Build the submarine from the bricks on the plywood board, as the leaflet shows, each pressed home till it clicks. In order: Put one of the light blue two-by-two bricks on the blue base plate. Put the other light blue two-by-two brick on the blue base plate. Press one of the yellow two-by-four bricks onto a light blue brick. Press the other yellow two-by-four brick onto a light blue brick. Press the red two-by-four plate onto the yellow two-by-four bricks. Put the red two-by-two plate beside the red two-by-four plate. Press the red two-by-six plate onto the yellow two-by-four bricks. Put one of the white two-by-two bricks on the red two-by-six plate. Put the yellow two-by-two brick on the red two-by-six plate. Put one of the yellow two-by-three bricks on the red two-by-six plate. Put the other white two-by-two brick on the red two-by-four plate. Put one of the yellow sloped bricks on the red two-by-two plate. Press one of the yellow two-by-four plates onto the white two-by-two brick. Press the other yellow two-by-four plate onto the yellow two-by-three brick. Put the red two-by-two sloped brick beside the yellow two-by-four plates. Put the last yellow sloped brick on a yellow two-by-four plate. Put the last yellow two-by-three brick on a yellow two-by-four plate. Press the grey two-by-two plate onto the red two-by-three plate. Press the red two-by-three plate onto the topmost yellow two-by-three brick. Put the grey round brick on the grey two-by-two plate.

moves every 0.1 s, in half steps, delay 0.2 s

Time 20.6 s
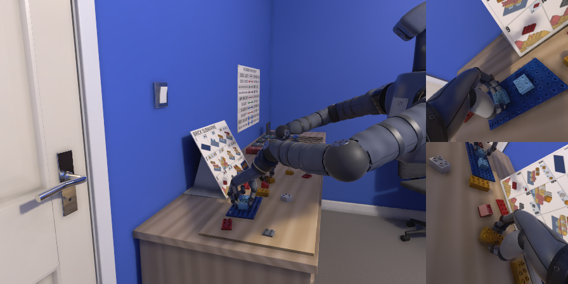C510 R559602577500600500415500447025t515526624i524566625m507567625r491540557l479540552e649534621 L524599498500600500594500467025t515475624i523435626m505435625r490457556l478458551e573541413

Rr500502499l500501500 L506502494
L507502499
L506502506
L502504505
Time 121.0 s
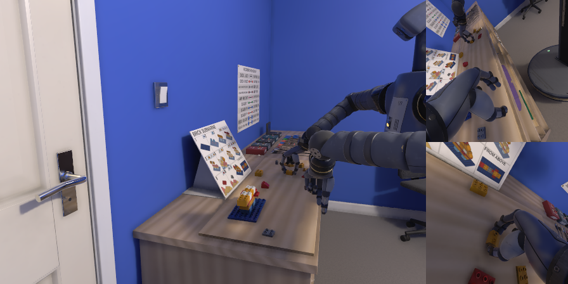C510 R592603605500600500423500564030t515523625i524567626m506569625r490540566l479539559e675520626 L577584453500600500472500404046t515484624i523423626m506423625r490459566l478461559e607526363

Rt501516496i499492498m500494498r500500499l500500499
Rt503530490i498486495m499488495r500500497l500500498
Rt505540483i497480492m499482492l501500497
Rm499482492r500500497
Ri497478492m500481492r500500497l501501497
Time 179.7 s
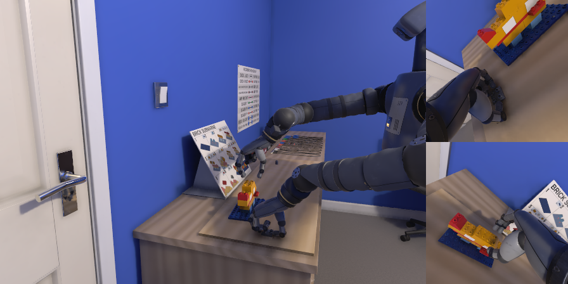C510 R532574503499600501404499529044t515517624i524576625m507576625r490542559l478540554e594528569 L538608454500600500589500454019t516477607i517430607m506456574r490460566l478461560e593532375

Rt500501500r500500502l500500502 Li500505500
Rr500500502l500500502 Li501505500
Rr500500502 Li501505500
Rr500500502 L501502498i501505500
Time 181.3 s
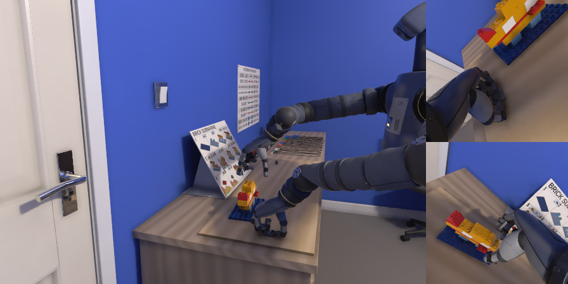C510 R533574503500600501404500529063t515495625i519600626m506545591r490540566l478539559e593528569 L538608454500600500589500454016t517477608i518435608m506456567r490460559l479460553e593532374

Rm500499495
Rt500499500 Lm500499498r500499499l500499499
R506504510t500512501i500494500
R524508531t500516500i499489500e513498539
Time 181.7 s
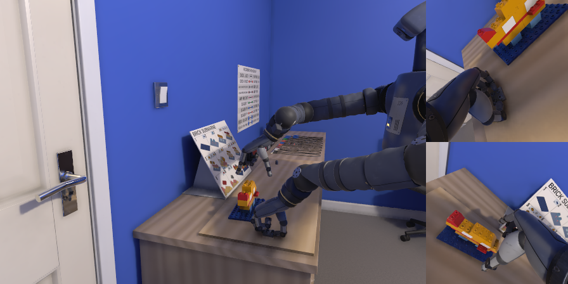C510 R533574503500600501404500529069t515488623i515601625m506544575r490540566l478539559e593528569 L538608454500600500589500454016t517477608i518435608m506456564r490459557l478459552e593532374

R543514555498492499500t500515499 Lr500498499
R555516567498474499500t500510494i500489492
R559520572500456500500t500507492i501489485
R558520569501442498500t500504494i500496492
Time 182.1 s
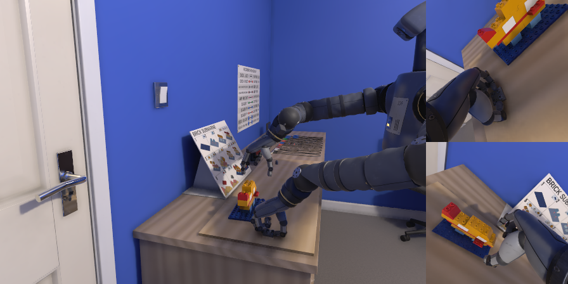C510 R540576511500600500403500524048t515504623i515590625m506543575r490540566l478539559e600529583 L538608454500600500589500454017t517477608i518435608m506455563r490457556l478458551e593532374

R557518567499432497500t500504493i500498492e586490607
R556516566498430499500t500503497i499500500e593480599
R556516566500430500500t500506499i501494499m500500498r500500498l501500499
R556518566501430498500t500502496i500499498m501500500r500501500l501500500
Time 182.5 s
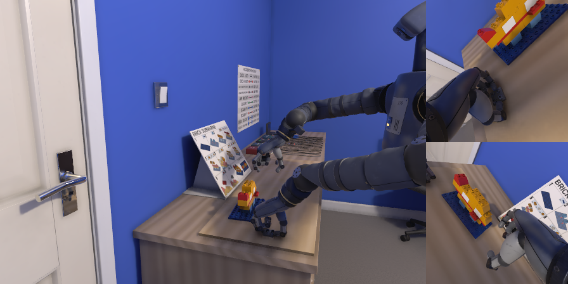C510 R553580526500600501402500480037t515511615i515582613m506543575r490540566l478539559e618528606 L538608454500600500589500454017t517477608i518435608m506455563r490457556l478458551e593532374

R552518564499432497500t500504499i501496499m500500499r500500499
R550516563499434497500t501508498i501493497m500500497r500500498l500500498e571470545
R549516562498436499500t500499499i500502500m500500501r500500501l500500501e560476532
R545514560498438499500t500501499i500499499m501500500r499500500l500499500
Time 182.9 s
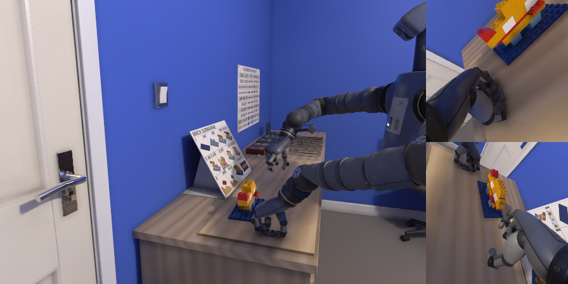C510 R565583540500600501425501434031t515515612i516578612m506543574r490540565l479539559e635522618 L538608454500600500589500454016t517477608i518435608m506455563r490457556l478458551e594532374

R547516561499438497500t499495498i499506500m500500502r500500502l500500502
R550516563499434497500t500497498
R552516564498430499500
R552518564498430499500
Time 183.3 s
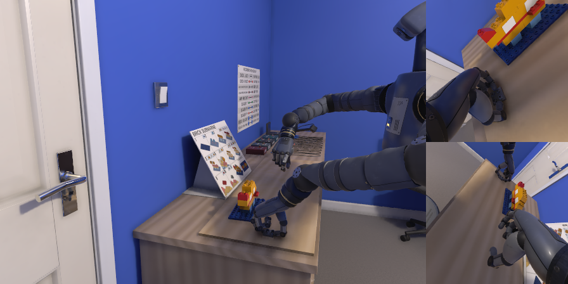C510 R577587554500600501463501407030t515516611i516578611m506543574r490540566l479539559e646522622 L538608454500600500589500454016t517477608i518435608m506455563r490457556l478458551e593532374

R554518565501430498500
R554516565501430498500e508500502
R555518567502430496500e502496501
R553518567502428496500e500500500
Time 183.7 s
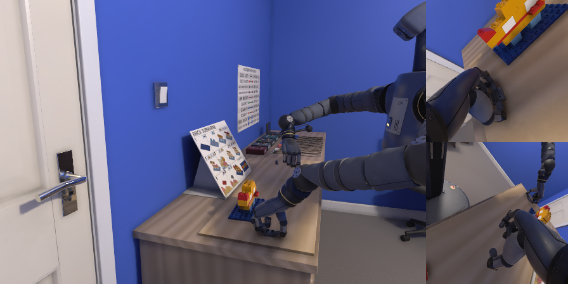C510 R589590568498600500515501401033t516514609i515580611m506544574r490540566l479539560e651523624 L538608454500600500589500454016t517477608i518435608m506455563r490457556l478458551e593532374

R553518567501430498500e506500501
R557522568501440498500e516498504 Lt499493496
R560528570502452496500e522498505
R549534558502472496500
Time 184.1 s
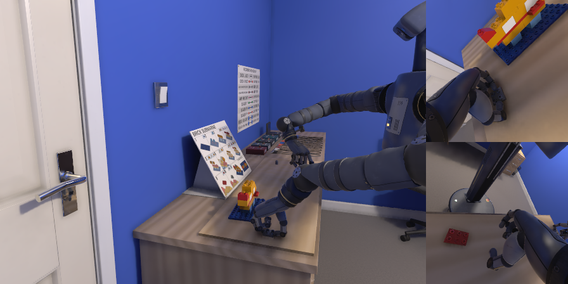C510 R601594582498600500561501421033t516514609i515580611m506544574r490540566l479539560e654522624 L538608454500600500589500454016t517477608i518435608m506455563r490457556l478458551e593532374

R532538542
R516526522501498498500
R503510506
hold
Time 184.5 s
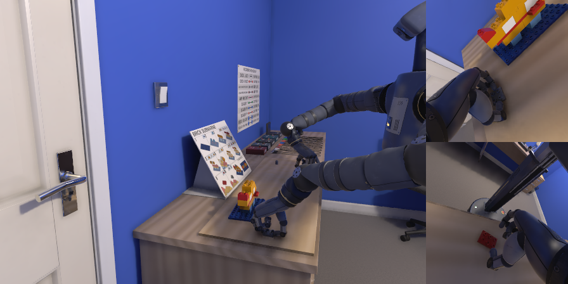C510 R611601593500600500574500433033t516514609i515580611m506544574r490540566l479539560e659523625 L538608454500600500589500454016t517477608i518435608m506455563r490457556l478458551e593532374

hold
hold
hold
R497500501
hold
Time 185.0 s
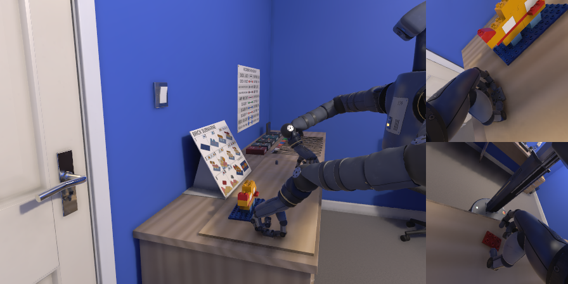C510 R611602593500600500574500433033t516514609i515580611m506544574r490540566l479539560e658523625 L538608454500600500589500454016t517477608i518435608m506455563r490457556l478458551e593532374

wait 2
R494518499t501505497i501495497
R490534497498502499500
R492532498
R496522498500500500500t500505499i500497499
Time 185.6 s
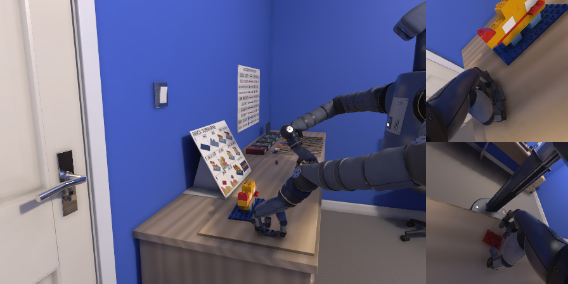C510 R610605593500600500574500432028t516517607i516577608m506544574r490540566l479539560e656524625 L538608454500600500589500454016t517477608i518435608m506455563r490457556l478458551e593532374

R500512500i501495500
R500504500t500504500i501495500
Ri501495500
Ri500495500
